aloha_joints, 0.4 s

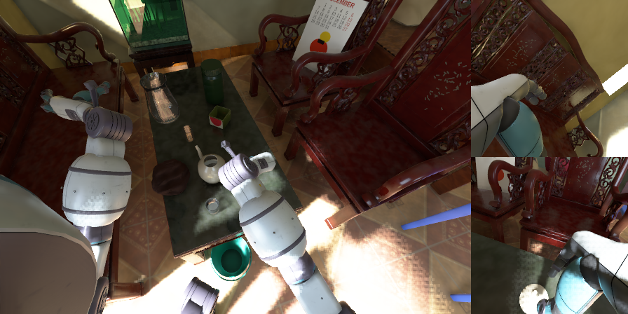R joints 55 5 -59 104 -22 -95 101, 627 152 86, 22 26 -94, 77 -64 0, 27, tips 21 25 153, 22 90 155, 9 54 93. L joints 24 14 34 126 134 72 -43, 463 737 350, 68 71 -20, 72 -69 -1, 119, tips 21 25 145, 30 -141 146, 6 -142 148. Torso joints 250. Camera 248 34 764, 48 26 -84, 48 -88 0
[0.413, 0.239, 0.597, 2.196, 2.339, 1.258, -0.744, 1.00, 0.021, 0.025, 0.145, 0.030, -0.141, 0.146, 0.006, -0.142, 0.148, 0.964, 0.093, -1.022, 1.807, -0.388, -1.665, 1.758, 0.23, 0.021, 0.025, 0.153, 0.022, 0.090, 0.155, 0.009, 0.054, 0.093, 0.250]

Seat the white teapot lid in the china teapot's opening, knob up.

[0.413, 0.239, 0.597, 2.196, 2.339, 1.257, -0.744, 1.00, 0.022, 0.025, 0.145, 0.030, -0.141, 0.146, 0.006, -0.142, 0.148, 0.962, 0.092, -1.022, 1.797, -0.390, -1.654, 1.762, 0.19, 0.021, 0.029, 0.153, 0.022, 0.086, 0.155, 0.009, 0.054, 0.093, 0.250]
